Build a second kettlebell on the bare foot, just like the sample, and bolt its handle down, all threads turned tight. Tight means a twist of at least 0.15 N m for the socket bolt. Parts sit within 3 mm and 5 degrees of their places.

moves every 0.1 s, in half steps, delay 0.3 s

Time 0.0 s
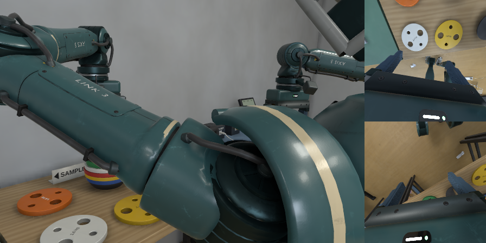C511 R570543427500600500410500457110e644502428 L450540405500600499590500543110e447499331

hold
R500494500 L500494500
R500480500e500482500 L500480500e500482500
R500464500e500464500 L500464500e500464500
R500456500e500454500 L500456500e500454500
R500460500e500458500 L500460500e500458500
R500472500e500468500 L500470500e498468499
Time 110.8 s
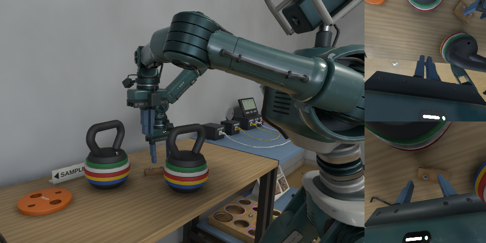C511 R481588499506600493426500433062e530486530 L475547443500600500576500565007e504487373

hold
R500508500500500500466
R501518498e497520505
R501522498e496526507
R500524500e498526508
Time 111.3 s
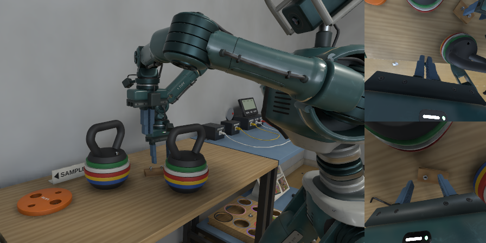C511 R481588498506600493426500433062e530486530 L475547443500600500576500565007e504488374

R500522500e497522505
R503522499e497522505
R501514498
hold
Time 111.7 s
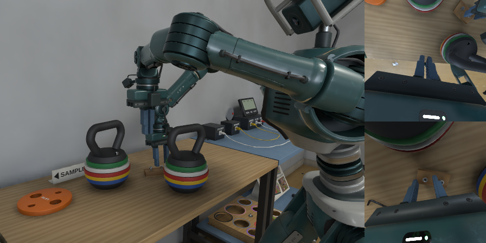C511 R481592498506600493426500433032e529491531 L475547443500600500576500565007e504488374

hold
hold
R500500500500500500472
hold
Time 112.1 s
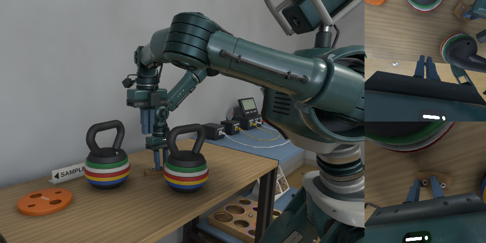C511 R481595498506600493426500433028e529493531 L475547443500600501576500565007e504488374

hold
hold
hold
hold
hold
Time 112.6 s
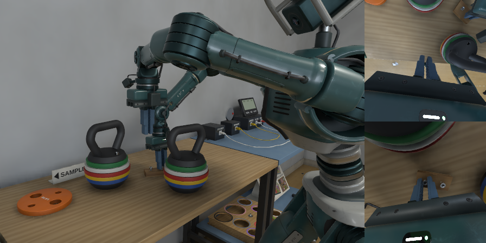C511 R481595498506600493426500433012e529493531 L475547443500600500576500565007e504488374

hold
hold
hold
R499500502
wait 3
R500486500e505498507
R500470500e513498518
R501456498e518496522
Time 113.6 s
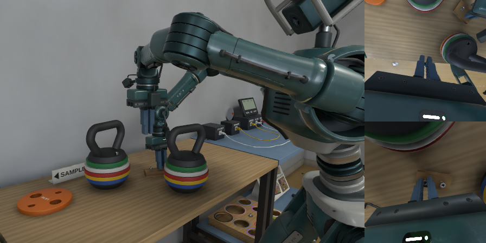C511 R481595498506600493426500433012e529494531 L475547443500600500576500565007e504488374

R505448494e521492524
R519436476e525488526
R536424456e528494530
R545418442500502500500e527496527
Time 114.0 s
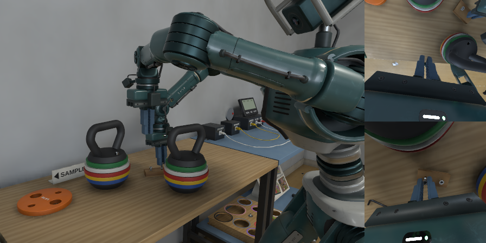C511 R482590498506600493426500433012e531493535 L475547443500600500576500565007e504488374

R545422442e518486514
R538442452e509476500
R530466464499500497500
R517486480
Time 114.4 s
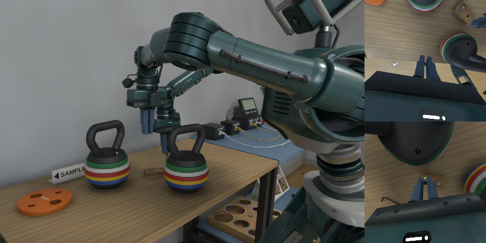C511 R488575490506600493425499433012e537491540 L475547443500600500576500565007e504488374

hold
hold
hold
hold
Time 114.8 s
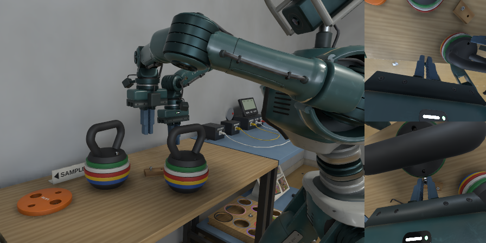C511 R495566482507600493425500434012e538487540 L475547443500600501576500565007e504488374

R507504490
R515508483
R516510481
R513512488
R507518495
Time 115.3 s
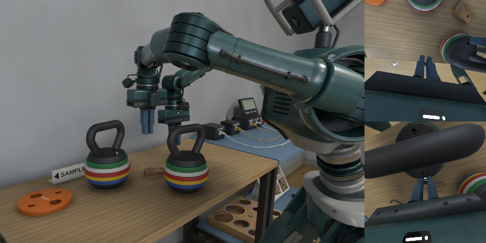C511 R496567481507599492425500434012e538487540 L475547443500600500576500565007e504488374

R504522497 L498502499
hold
R498516504
hold
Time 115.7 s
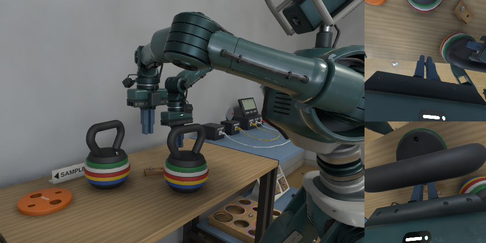C511 R498568479506600493425500434012e537487539 L475547443500600501576500565007e504488374

hold
R497504505
R497496505
R498490504
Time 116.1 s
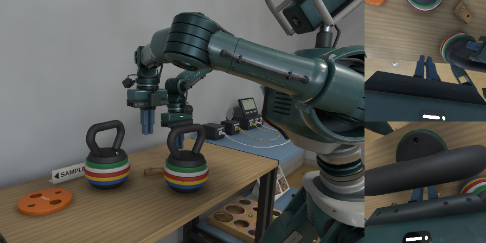C511 R498569479507599492425500434012e537488539 L475547443500600501576500565007e504488374

R500484500
hold
hold
R499500502
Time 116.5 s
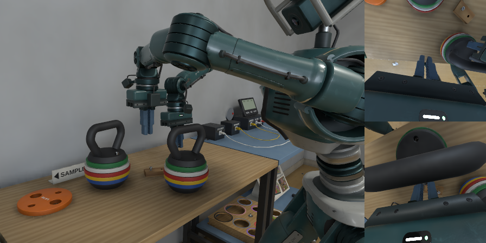C511 R498568479507599493425500434012e537488539 L475548443500600500576500565007e504488374

hold
hold
hold
R488498514
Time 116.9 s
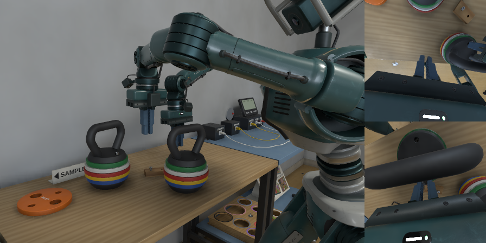C511 R498566479507599493425500434012e538487539 L475547443500600500576500565007e504488374

R480498526
R485500521
hold
hold
hold
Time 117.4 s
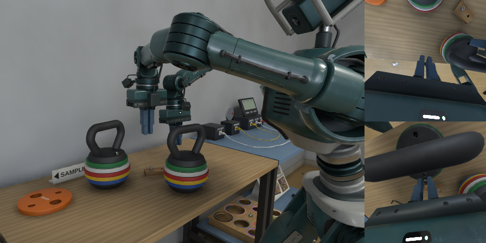C511 R496566482507599492425500434012e538488540 L475547443500600501576500565007e504488374

hold
R505502489
R511506479
R513510480
R509512487
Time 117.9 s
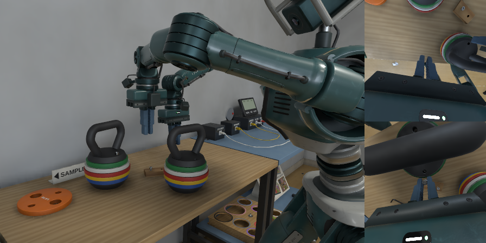C511 R495566483507599493425500434012e538488541 L475547443500600500576500565007e504488374

R505516494
R502516496e496500495
R500512500
hold
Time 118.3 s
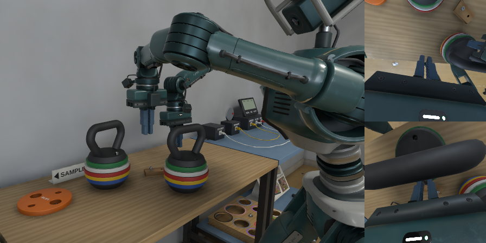C511 R497568479507600493425500434012e537488539 L475547443500600500576500565007e504488374

hold
R498502504
R498494504
R499488502
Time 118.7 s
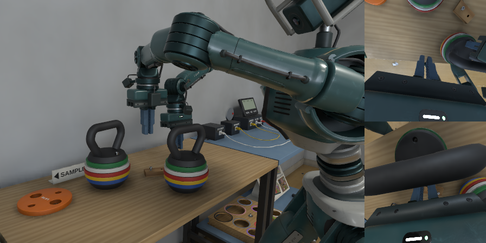C511 R497569478507599493425500434012e536488539 L475547443500600501576500565007e504488374

R500482500
hold
R500494500
hold
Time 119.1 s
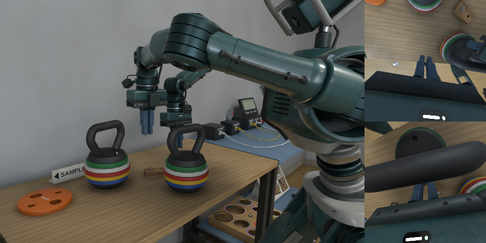C511 R497568479507599493425500434012e537487539 L475548443500600500576500565007e504488374

hold
hold
R490500515
R481500528
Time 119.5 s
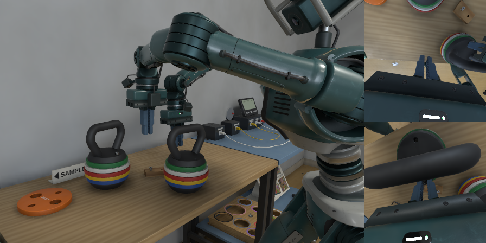C511 R497566479507599493425500434012e537487539 L475547443500600500576500565007e504488374

R486500524
hold
hold
hold
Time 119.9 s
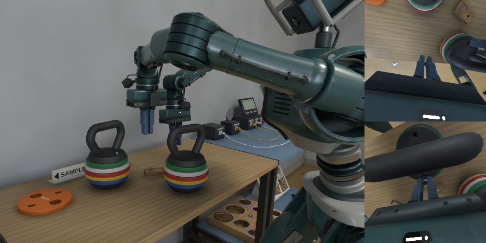C511 R495566482507599492425500434012e538487540 L475547443500600501576500565007e504488374

hold
R507504490
R516508481
R516512481
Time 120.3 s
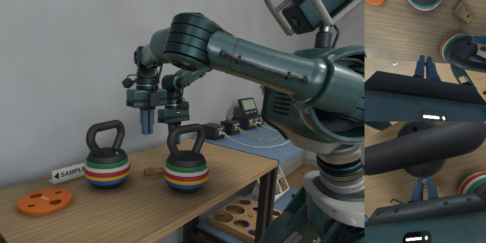C511 R495566483507599493425500434012e538488541 L475547443500600500576500565007e504488374

R511514488
R505514494
R504514497
R503510499
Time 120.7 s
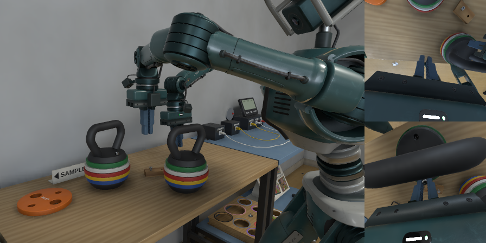C511 R497568480507600493425500434012e538488540 L475547443500600501576500565007e504488374

R500510500
hold
hold
R498500504
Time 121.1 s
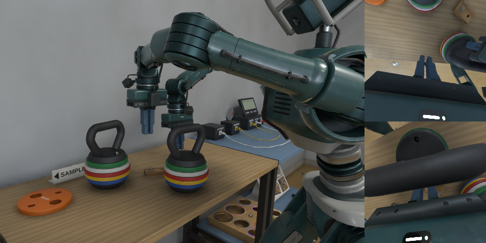C511 R498569479507599493425500434012e537488539 L475547443500600501576500565007e504488374

R498492504
R499484502
R500480500
hold
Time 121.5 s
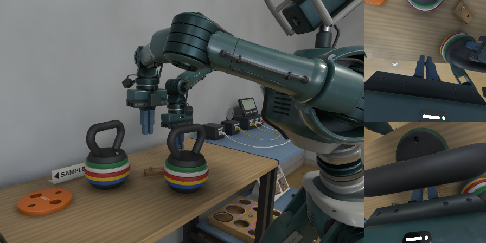C511 R498569479507599493425500434012e537489539 L475548443500600500576500565007e504488374

hold
hold
R494500508
R486498515e502496501
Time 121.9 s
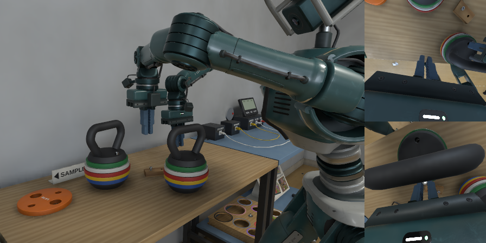C511 R498567479507599493425500434012e538487540 L475547443500600500576500565007e504488374

R484498519
R486498515
hold
R496500503
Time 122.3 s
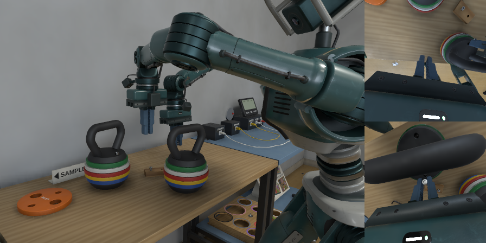C511 R496566481507599492425500434012e538487540 L475547443500600501576500565007e504488374

hold
hold
hold
R507502490
R514506482
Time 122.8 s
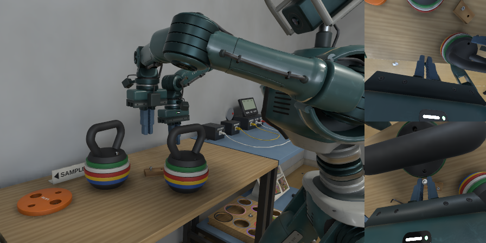C511 R495566483507599493425500434012e538487540 L475547443500600500576500565007e504488374

R513510484
R510514489
R505516496
R503514499
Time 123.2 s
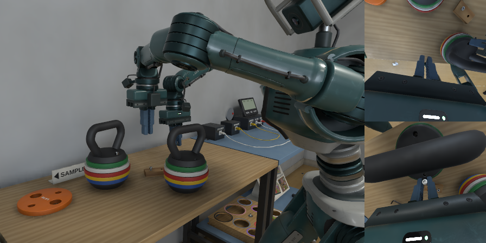C511 R496567481507600493425500434012e538487540 L475547443500600500576500565007e504488374

R500508500
hold
hold
R499496502
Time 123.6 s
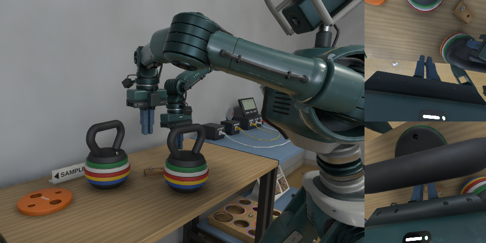C511 R497570480507599493425500434012e537488539 L475547443500600500576500565007e504488374

R499488502
R500482500
R500482500
R500490500
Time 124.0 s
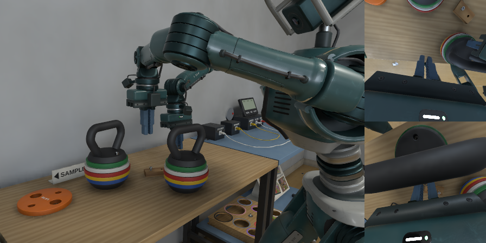C511 R497569480507599493425500434012e537488539 L475548443500600500576500565007e504488374

hold
hold
R489500512
R481498524
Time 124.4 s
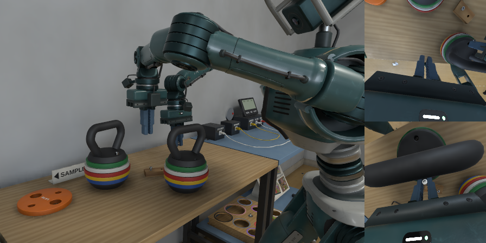C511 R497566480507599493425500434012e538487540 L475547443500600500576500565007e504488374

R486500520
R495500506
hold
hold
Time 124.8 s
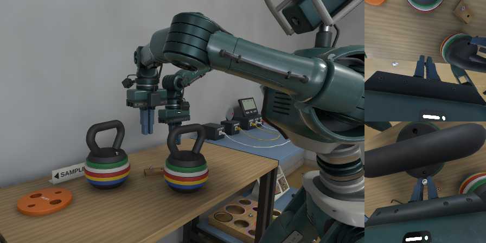C511 R495566483507599492425500434012e538488540 L475547443500600500576500565007e504488374

hold
R507504490
R513506480
R514510478
R511512483
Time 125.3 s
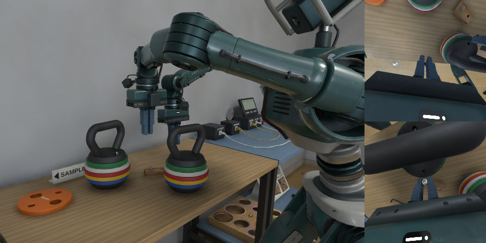C511 R495566483507599493425500434012e538488541 L475547443500600500576500565007e504488374

R506516492e496500495
R503516499e497500496
R500510500
hold
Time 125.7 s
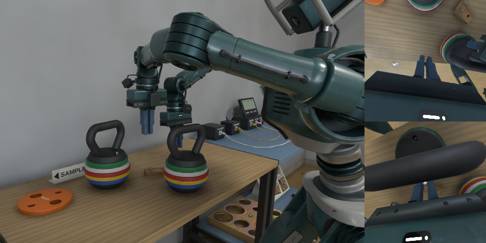C511 R497568479507599493425500434012e537488539 L475547443500600500576500565007e504488374

hold
R499496502
R499488502
R500482500
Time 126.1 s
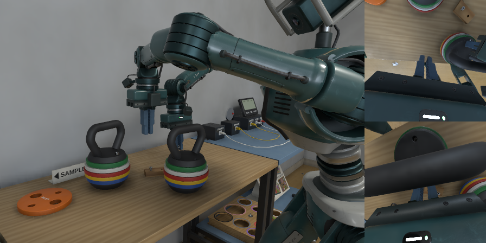C511 R497570479507599493425500434012e536488539 L475547443500600501576500565007e504488374

R501482498
hold
hold
hold
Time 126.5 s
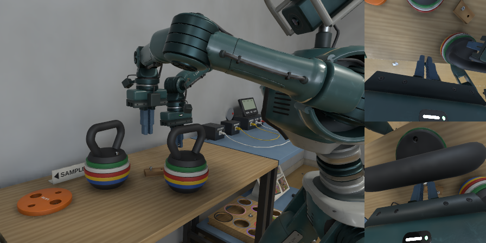C511 R497567479507599493425500434012e537487539 L475547443500600500576500565007e504488374

R489498517
R481498528
R486498524
hold
